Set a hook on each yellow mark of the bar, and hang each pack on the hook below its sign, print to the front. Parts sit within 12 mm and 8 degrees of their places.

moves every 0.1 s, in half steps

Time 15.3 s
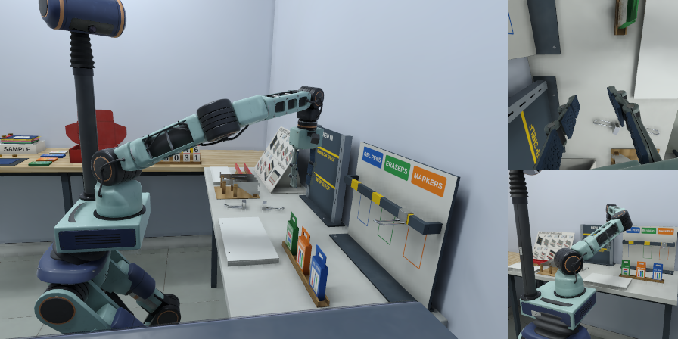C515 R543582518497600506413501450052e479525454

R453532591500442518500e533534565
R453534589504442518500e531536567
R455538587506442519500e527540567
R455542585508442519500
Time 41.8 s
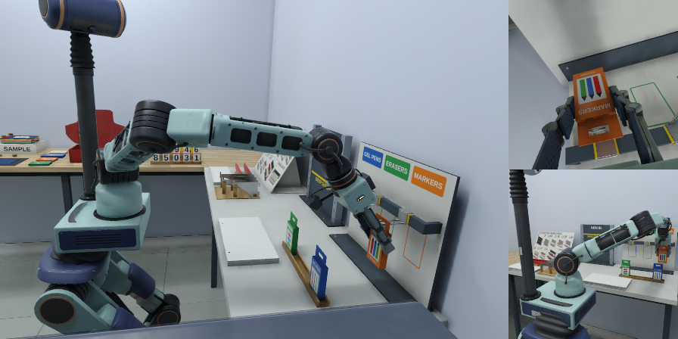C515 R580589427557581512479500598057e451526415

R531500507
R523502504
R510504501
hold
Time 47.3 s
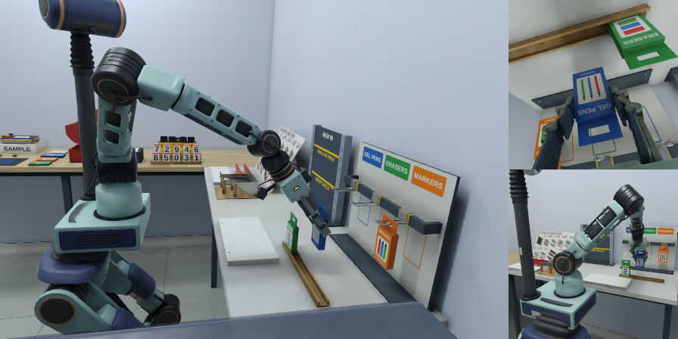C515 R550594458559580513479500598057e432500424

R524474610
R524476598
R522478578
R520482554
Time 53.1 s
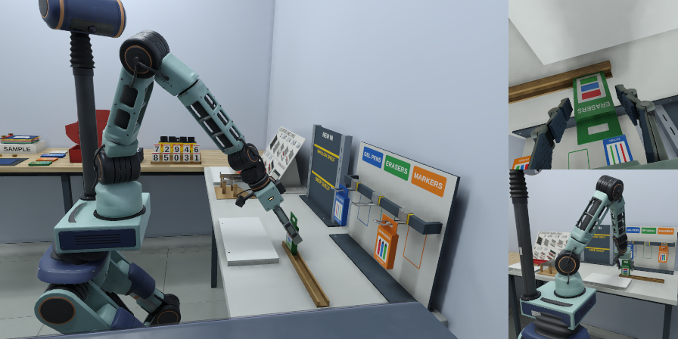C515 R533610474554583512479499598078e436488447

R500500500
hold
R500500500500500500478
hold
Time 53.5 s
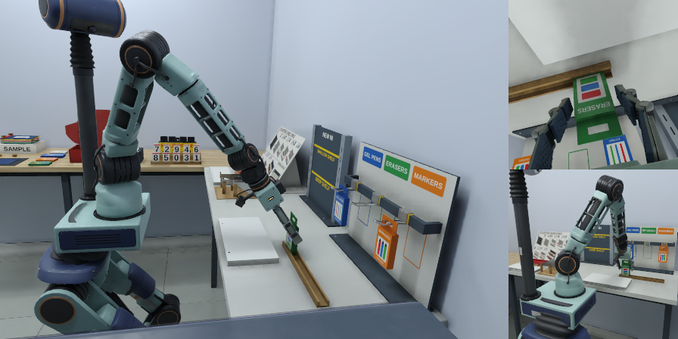C515 R533610474555583512479499598073e436488447

hold
hold
R500496500
R500478500
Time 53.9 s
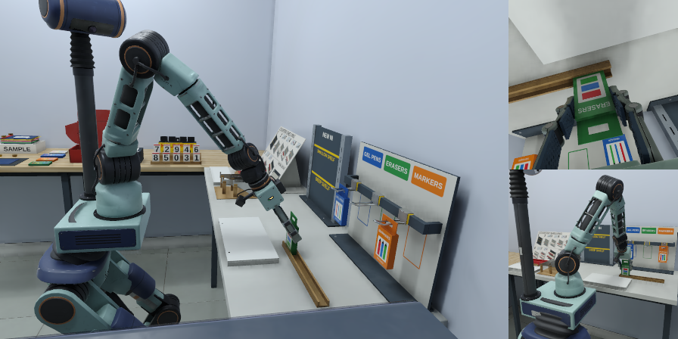C515 R533609474554583512479500598057e436488447

R504456496
R526442475500502500500
R553438454
R576446436
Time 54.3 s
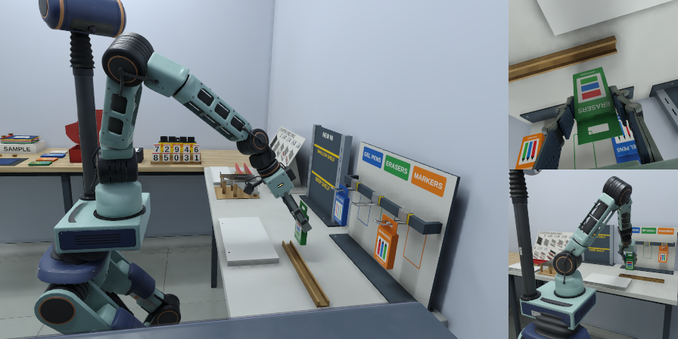C515 R541597467554583512479500598057e431492435

R587454430e527562429
R588460434e537560448
R581466445e539550468
R562472463e533534484
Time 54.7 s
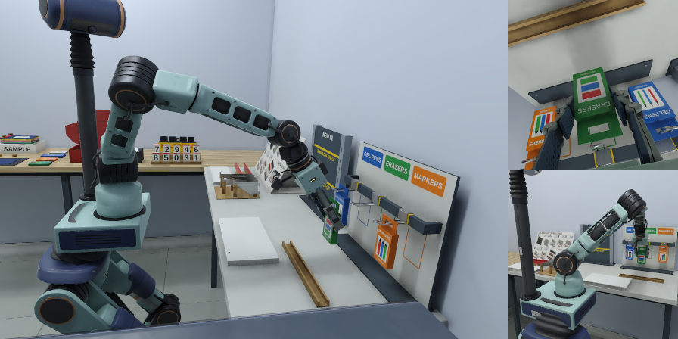C515 R559589454554583513479499598057e439505423

R542480479e524518495
R523488490e512506501
Re502500502
R500500500500502498500
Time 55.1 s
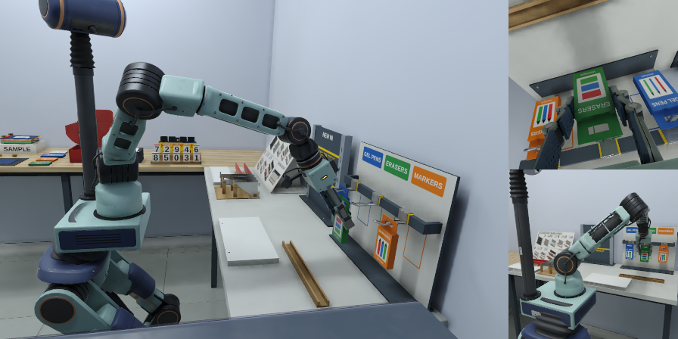C515 R563587453554583512479499598057e442508422

hold
hold
R508500503
R519500506498500498500
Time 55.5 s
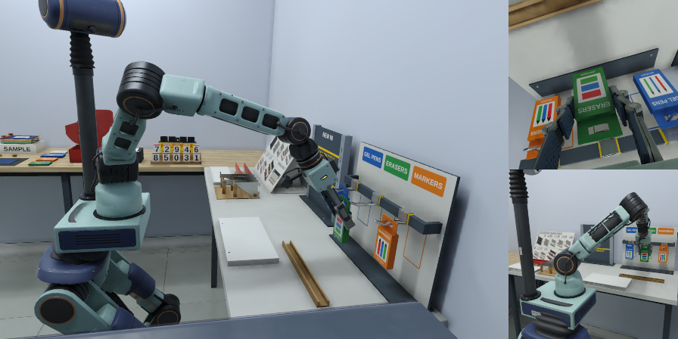C515 R564587453555583512480500598057e442508423

R523500508
R525502507
R525504505
R525508505
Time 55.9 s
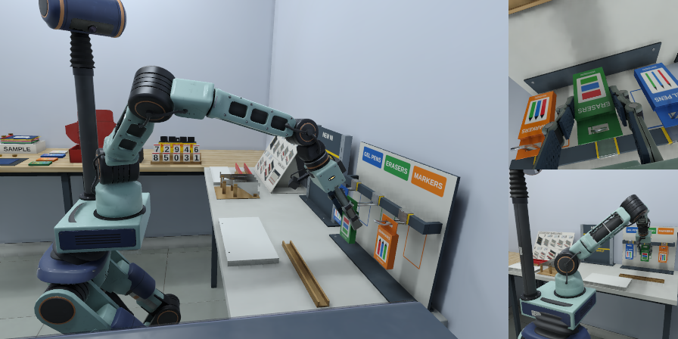C515 R570588454555583511480500598057e447510424

R527506505
R527504505
R529502507e524522503
R531500505e526522503
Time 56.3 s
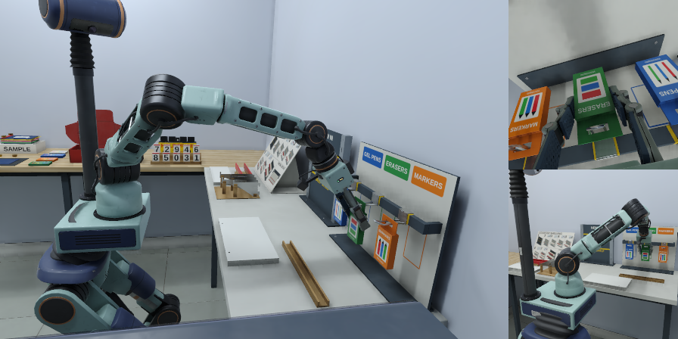C515 R576589456555583511479500598057e453514426

R523502504
R510504501
hold
R502500500
hold
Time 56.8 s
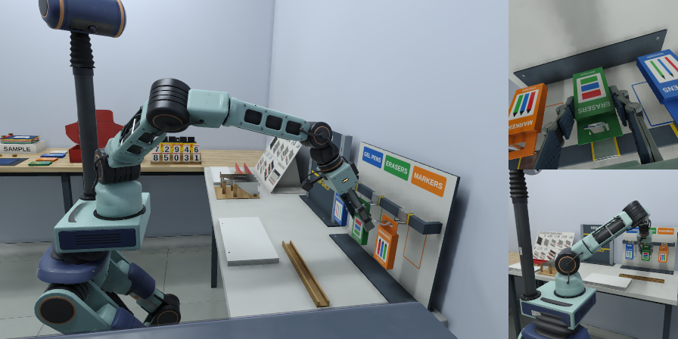C515 R578590456555583511479501598057e455515426

R500500500502500500500
hold
hold
R500500502500500500521
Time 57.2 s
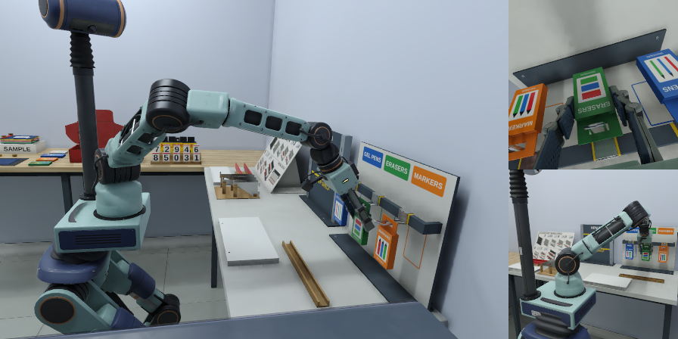C515 R578590456555582512479500598057e455516426

hold
R500500500
hold
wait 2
R498498498
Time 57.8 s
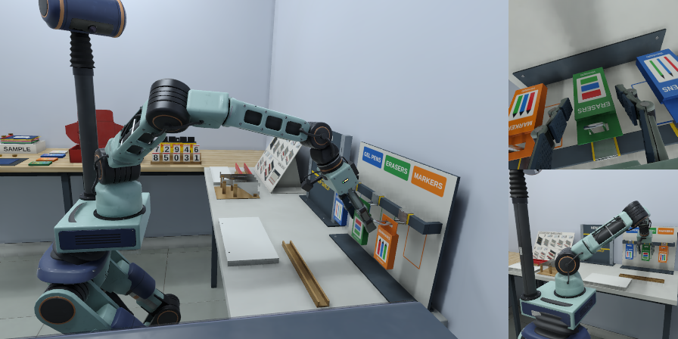C515 R578590456555582512479500598078e455516426

R481488496
R459474492
R434458487
R418446485
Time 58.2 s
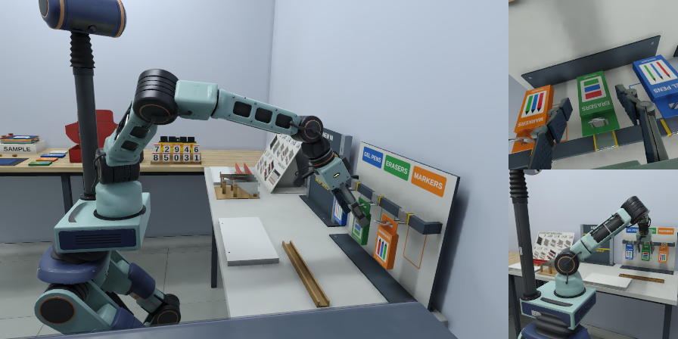C515 R570584454556582512480500598078e447510424

R414442483e414454489
R418444485e417462491
R434458487e433472495
R451470491e451482497
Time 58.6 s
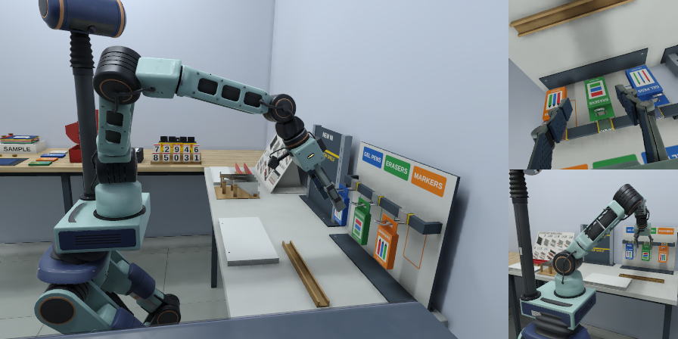C515 R555574451556582511480500598078e429500423

R476484497e476494497
R492494499e494500499
Re502502500
hold
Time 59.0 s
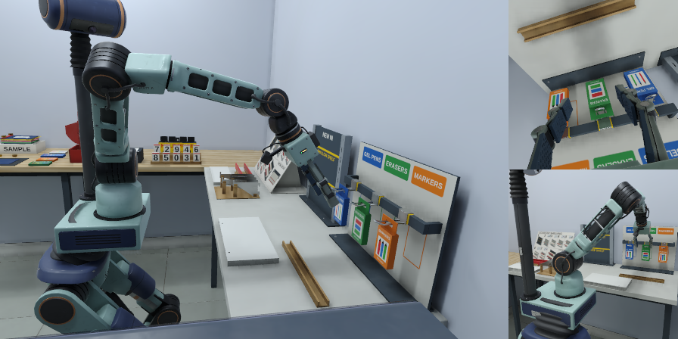C515 R550571450556582512480500598078e426499423

R500500500498500500500
hold
hold
hold
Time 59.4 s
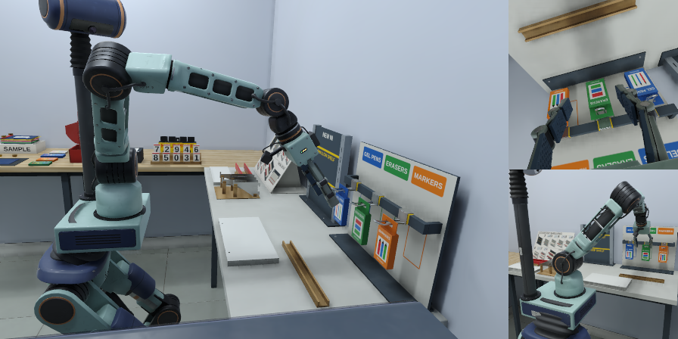C515 R550571450556582511480500598078e426499423

hold
hold
hold
hold
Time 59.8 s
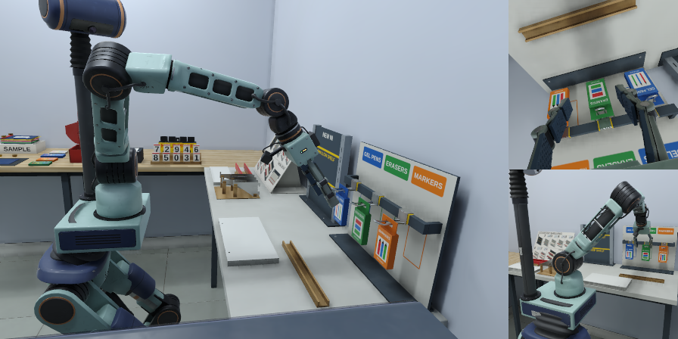C515 R550571450556582511480500598078e426499423

hold
hold
hold
hold
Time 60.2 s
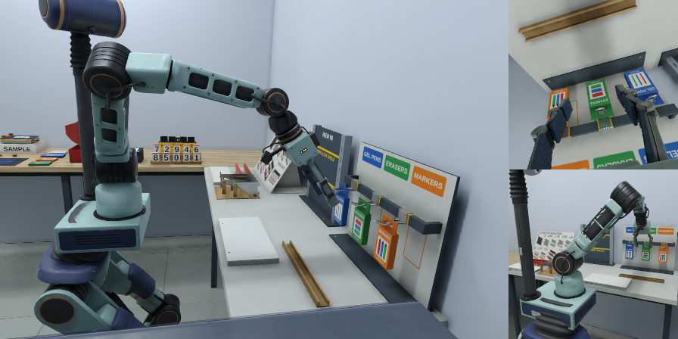C515 R550571450556582511480500598078e426499423

done
